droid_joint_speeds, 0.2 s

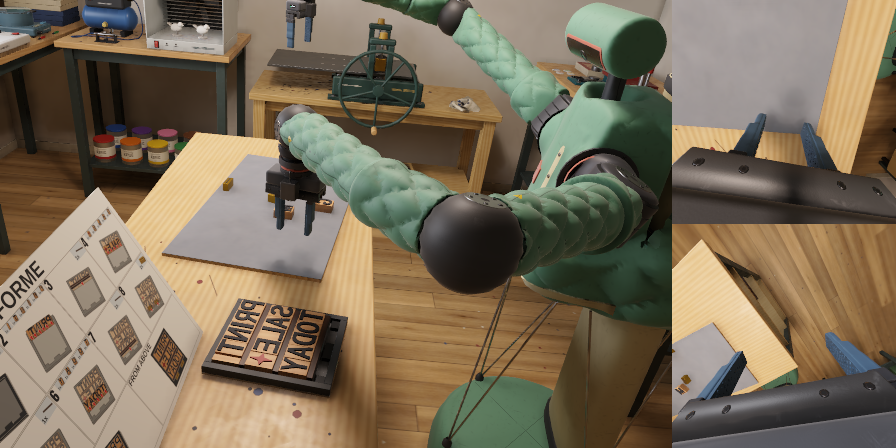R joints 123 52 -110 75 -72 101 -146, 858 -499 299, 0 0 -100, -22 -98 0, 110. L joints 114 58 -109 118 102 -86 -40, 672 284 88, -1 0 -100, -99 13 1, 50. Torso joints 526. Base. Camera 456 1272 652, 11 -87 -48, -98 -17 8

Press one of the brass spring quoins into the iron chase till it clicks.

[-0.01, 0.01, 0.00, 0.02, 0.00, -0.01, 0.01, 0.00, -0.14, -0.51, 0.11, -0.21, 0.00, 0.11, 0.13, 0.55, 0.013, 0.000, 0.000, 0.00]
